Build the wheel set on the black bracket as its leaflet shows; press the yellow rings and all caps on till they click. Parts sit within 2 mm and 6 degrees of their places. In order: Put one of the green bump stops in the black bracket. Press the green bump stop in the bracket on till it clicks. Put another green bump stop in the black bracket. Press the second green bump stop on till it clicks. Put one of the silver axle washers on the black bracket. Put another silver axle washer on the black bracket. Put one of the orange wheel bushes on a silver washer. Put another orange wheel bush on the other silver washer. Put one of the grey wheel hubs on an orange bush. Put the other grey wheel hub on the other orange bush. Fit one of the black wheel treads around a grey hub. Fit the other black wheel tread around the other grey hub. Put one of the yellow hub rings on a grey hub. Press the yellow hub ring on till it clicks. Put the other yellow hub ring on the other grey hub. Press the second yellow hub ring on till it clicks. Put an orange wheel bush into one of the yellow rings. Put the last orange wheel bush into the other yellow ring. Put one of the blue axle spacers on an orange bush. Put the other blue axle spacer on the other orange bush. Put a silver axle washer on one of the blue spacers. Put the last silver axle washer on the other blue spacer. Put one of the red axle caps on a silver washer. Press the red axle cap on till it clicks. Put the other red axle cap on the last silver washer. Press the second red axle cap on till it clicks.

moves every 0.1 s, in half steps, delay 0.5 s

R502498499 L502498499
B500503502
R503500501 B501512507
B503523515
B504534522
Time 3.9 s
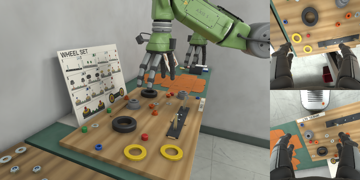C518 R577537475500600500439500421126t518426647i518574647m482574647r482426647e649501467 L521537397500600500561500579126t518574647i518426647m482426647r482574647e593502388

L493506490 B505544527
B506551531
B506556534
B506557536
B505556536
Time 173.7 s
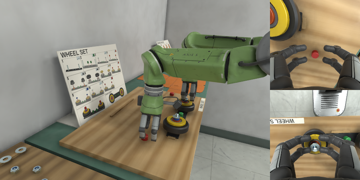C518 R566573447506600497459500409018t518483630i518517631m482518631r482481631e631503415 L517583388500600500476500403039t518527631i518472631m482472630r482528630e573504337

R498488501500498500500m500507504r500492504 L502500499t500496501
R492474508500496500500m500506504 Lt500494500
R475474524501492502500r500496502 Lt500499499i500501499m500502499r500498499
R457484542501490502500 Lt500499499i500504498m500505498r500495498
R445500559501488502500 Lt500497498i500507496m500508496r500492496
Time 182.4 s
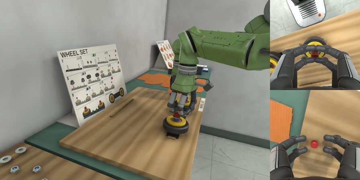C518 R563583500500600500493500400042t518471631i518529631m482529631r482471630e607509438 L545569400499600500430500428000t518507631i518495631m482494630r482506630e579499331

Li500502498m500502503r500496503
Lt500498499
hold
R497504503 L502532495i500502499
R495512509 L502512495
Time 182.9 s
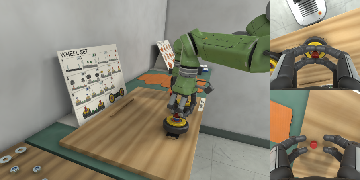C518 R564583499500600500493500400042t518471631i518529631m482529631r482471630e607509438 L545570400497600502431500428000t518508630i518495630m482494626r482507626e579500330

R494522511 L500494496
R495526509 L500494496
R501526502 Lt500499499r500497500
Lm500503499
R504502494 L505500496
L503500497
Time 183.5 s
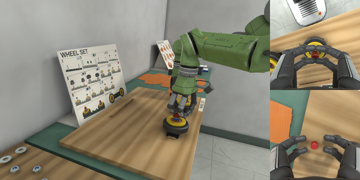C518 R563585501500600500493500400042t518471631i518529631m482529631r482471630e607509438 L545570400498600502431500428000t518508630i518495630m482494628r482506628e580500330

hold
R500500500 Lm500502499r500498499
hold
hold
hold
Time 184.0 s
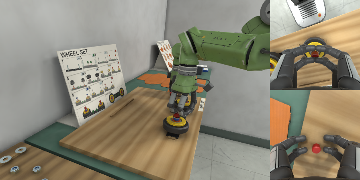C518 R563589501500600500493500400042t518471631i518529631m482529631r482471630e606510440 L545569400499600500430500428000t518508630i518495630m482494630r482506630e579499331

L501502497
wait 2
R501500497t500504499i500497500m500497500r500503500 L499488498i500502499m500502499r500499499
Rt500510499i500491500m500492500r500508500 L497472497t500505500i500495500m500495500r500506500
R501500497t500504500i500496500m500497500r500503500 L486450493t500516501i500482501m500482501r500518501
Rt500501499i500497498m500497498r500503498 L474438485t500522502i500474501m500474501r500526501
Rt500497500i500498500m500498500r500502500 L457434477t500518502
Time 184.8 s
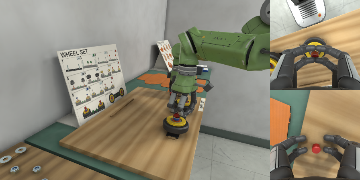C518 R563589502500600500493500400042t518471631i518529631m482529631r482471630e606510440 L545569400500600500430500428000t518508630i518495630m482493630r482506630e579499331

Rt500501500i500495500m500495500r500504500 L446438471r500512500
Rt500503501i500496501m500496501r500504501 L442450471t500503500m500496499
Rt500504500i500495500m500495500r500504500 L444462472r500500499
Rt500504500r500504500 L457474477t500499499m500501500
Rt500503500 L472484486t500499499r500499500
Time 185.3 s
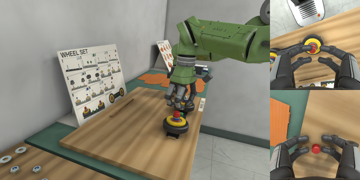C518 R563589501500600500493500400030t518477630i518523630m482524630r482476629e606510440 L541558398500600500430500428034t518526631i518477631m482475631r482525631e579495331

Rt500499500r500501500 L488492492i500501500
R502498499t500500499i500497498m500496498r500504498
R502490499t500502498i500494497m500492497r500507497 Lm500501500r500499500
R498482496t500504498i500493497m500491496r500508496
R484476483
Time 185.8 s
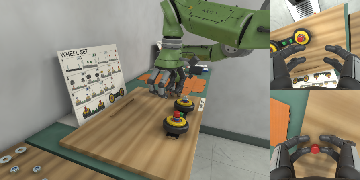C518 R563589501500600500493500400021t518480630i518518630m482519630r482481630e606510440 L528547392500600500430500428047t518532632i518469631m482468630r482532630e578493333

R466474467m500493497
R443476448t500499502i500506503m500500501r500501501
R428482433
R422484425i500506503r500501501
R427484421
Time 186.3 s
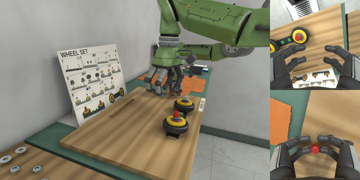C518 R562587501500600500493500400013t518483629i518512628m482517630r482482630e606509439 L526547391500600500430500428046t518531631i518469631m482469631r482531631e577492333

R450476415r500502500
R483468409m500498499
R522460414r500503499
R556456422
R573454427
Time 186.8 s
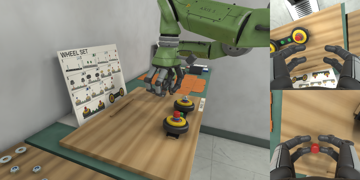C518 R545582485501600501493501400017t518483630i518516630m482518631r482481631e602507435 L526547391500600500430500428046t518531631i518469631m482469631r482531631e577492333

R579456431r500503498
R577462436m500497499e581484456
R571470443r500504498e575486461
R552486460
R533502475m500497498
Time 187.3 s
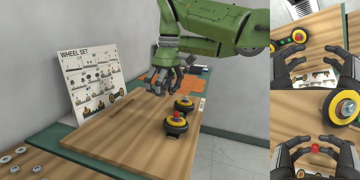C518 R545573465500600501493501400018t518483631i518517631m482518631r482482632e612506425 L526547391500600500430500428046t518531631i518469631m482469631r482531631e577492333

R517506488m500496498
R507502495
hold
hold
Rr500504498
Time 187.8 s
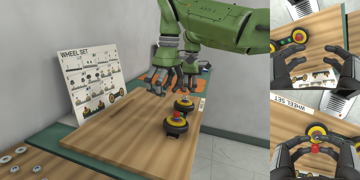C518 R564565449500600501493501400018t518483631i518517631m482518631r482482631e634502414 L526547391500600500431500428046t518531631i518469631m482469631r482531631e577492333

hold
hold
R503508501m500496498
R503516501m500495498
R503518501r500504498
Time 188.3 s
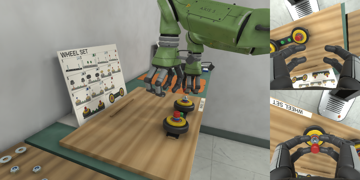C518 R565565448500600500493500400018t518483631i518517631m482518631r482482631e634502414 L526547391500600500430500428046t518531631i518469631m482469631r482531631e577492333

R503518501
R503518501
R502518499
R501516497
R499512498r500505498
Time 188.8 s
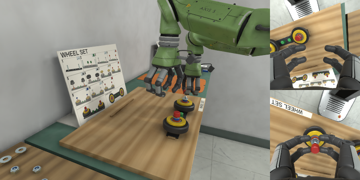C518 R566567448500600500493500400018t518483631i518517631m482518630r482483631e634502414 L526547391500600500430500428046t518531631i518469631m482469631r482531631e577492333

R500506500
Rm500495499
hold
hold
hold
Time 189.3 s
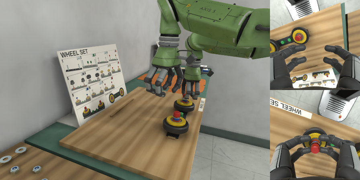C518 R566572448500600500493500400018t518483631i518517631m482518630r482483631e634504413 L526547391500600500431500428046t518531631i518469631m482469631r482531631e577492333

Rt500497500i500503500m500498498r500501499
R502498499t500494500i500507500m500502498r500497499
Rm500503498r500496499
Rm500504499r500495500
R500490500m500504500
R500480500m500503501r500497501
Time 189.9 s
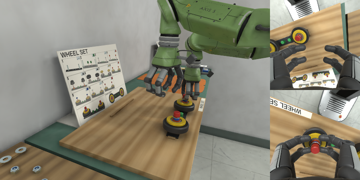C518 R566573448500600500493500400018t518483631i518517631m482518631r482483630e634504413 L526547391500600500431500428046t518531631i518469631m482469631r482531631e577492333

R502478499
R502480499m500501501
hold
R499496498
hold
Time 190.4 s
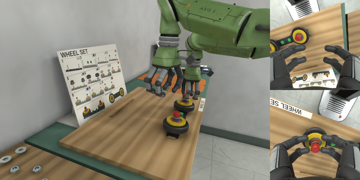C518 R566571448500600500493500400030t518477631i518523631m482522629r482478630e634504413 L526547391500600500430500428046t518531631i518469631m482469631r482531631e577492333

R500498500
Rt500503500i500497500m500498500r500502500
Rt500505500i500495500m500495500r500505500
R502498499i500495500
Rt500503500i500495500m500495500r500505500
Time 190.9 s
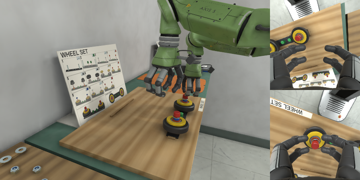C518 R566568448500600500493500400031t518477631i518523631m482523630r482477630e635502413 L526547391500600500430500428046t518531631i518469631m482469631r482531631e577492333

Rt500502500i500495500m500495500r500505500
R502500499t500502500i500495500m500495500r500505500
Rt500503500i500495500m500495500r500505500
Rt500503500i500495500m500495500r500505500
Rt500504500i500495500m500495500r500505500
Rt500504500i500495500m500495500r500505500
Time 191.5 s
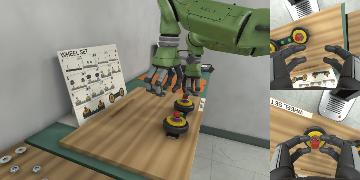C518 R566568448500600500493500400020t518482631i518518631m482518630r482482630e634502413 L526547391500600500431500428046t518531631i518469631m482469631r482531631e577492333

Rt500504500i500495500m500495500r500505500
Rt501504500i500495500m500495500r500505500
Rt501504500i500496500m500496500r500505500
Rt500504500m500497500
Rt500505500
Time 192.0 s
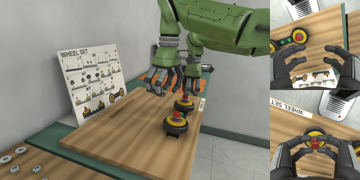C518 R566568448500600500493500400009t518486631i518511631m482511630r482488630e635502413 L526547391500600500431500428046t518531631i518469631m482469631r482531631e577492333

R502500499t500502498i500496497m500495497r500505497
R502502499t500502498i500495497
R504502498m500495497r500505497
hold
R502500499m500495498
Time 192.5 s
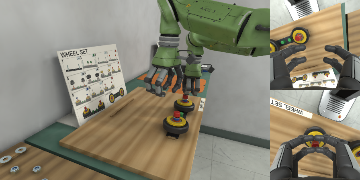C518 R566568448500600500493500400000t519492631i518505631m482507631r482494631e635502413 L526547391500600500431500428046t518531631i518469631m482469631r482531631e577492333

R502502499
Rm500496498r500504498
R502502499
R502508499t500501499i500497499
R502514499i500497498
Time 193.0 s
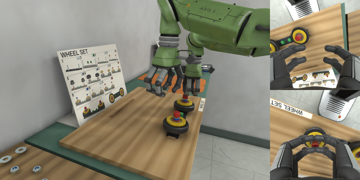C518 R566568448500600500493500400000t518492630i518505630m482506631r482494631e635502413 L526547391500600500430500428046t518531631i518469631m482469631r482531631e577492333

R504522498r500503498 L500500500
R504530498m500497499
R504536498
R504538500r500503501
R504538500
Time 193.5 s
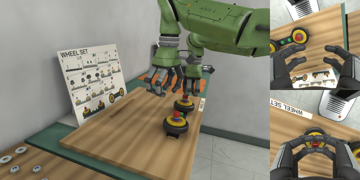C518 R566569448500600500493500400000t518492631i518505631m482506630r482494630e635503413 L526547391500600500431500428046t518531631i518469631m482469631r482531631e577492333

hold
hold
R504512498t500501499i500498499m500497504
R504492498t500495500i500505500m500504505r500496505 L495500504
R499478503t500485502i500518501m500517504r500483504
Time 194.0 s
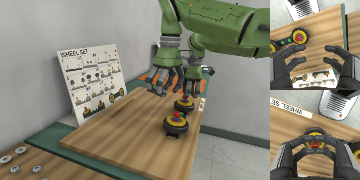C518 R566570448497600501493501400000t518492630i518505630m482507626r482494626e635503413 L527546390499600500430500428046t518531631i518469631m482469631r482531631e577492334

R489464505t500478501i500526501m500525502r500475502
R467448510t500482500i500522500r500478500
R445442515r500488499
R427444523r500495500
R416450527i500501500r500499500
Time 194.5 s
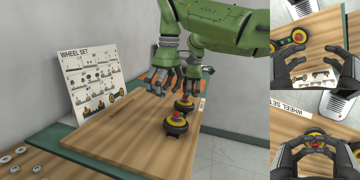C518 R567569448499600500493500400001t518489630i518507630m482508630r482492630e635503413 L526547391500600500431500428046t518531631i518469631m482469631r482531631e577493334

R414456528t500501500
R422460525
R443470518m500499500r500501500
R465480511
R486490504
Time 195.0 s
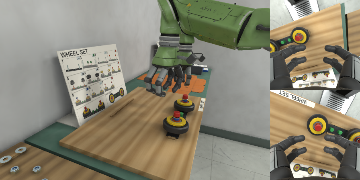C518 R553555453500600500493500400047t518468631i518531631m482531631r482469631e624501419 L526546390500600500431500428046t518531631i518469631m482469631r482531631e577492334

R498494501
R502498499
hold
hold
hold
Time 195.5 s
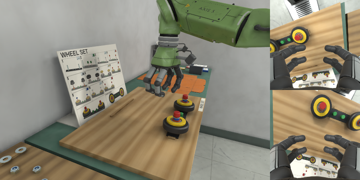C518 R537548458500600500493500400046t518469631i518531631m482531631r482469631e607497427 L526547391500600500430500428046t518531631i518469631m482469631r482531631e577492333

R502500499
hold
hold
R502500499
hold
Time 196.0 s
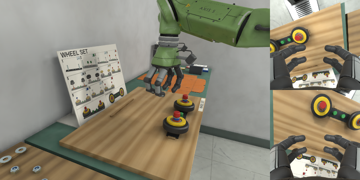C518 R537547458500600500493500400046t518469631i518531631m482531631r482469631e606497427 L526547391500600500431500428046t518531631i518469631m482469631r482531631e577492334

R502500499
hold
hold
hold
hold
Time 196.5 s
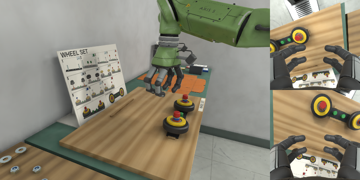C518 R537548458500600500493500400046t518469631i518531631m482531631r482469631e606497427 L526547391500600500430500428046t518531631i518469631m482469631r482531631e577492334

hold
hold
hold
hold
hold
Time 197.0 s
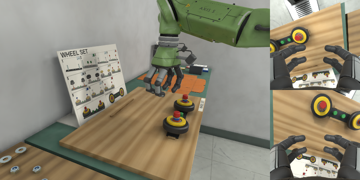C518 R537548458500600500493500400046t518469631i518531631m482531631r482469631e606497427 L526547391500600500431500428046t518531631i518469631m482469631r482531631e577492334

done
